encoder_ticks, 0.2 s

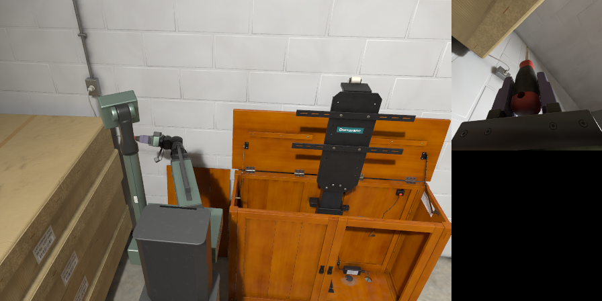R joints -20 34 34 93 -66 -62, 505 341 1140, 8 100 5, -87 5 49, 33. Torso joints 661. Base. Camera -987 -273 2097, 83 10 -55, 12 -99 0
1822,34,34,3104,1300,1344,33,661,0,0,2048

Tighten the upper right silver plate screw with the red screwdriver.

1902,24,25,3099,1241,1436,23,661,0,0,2048
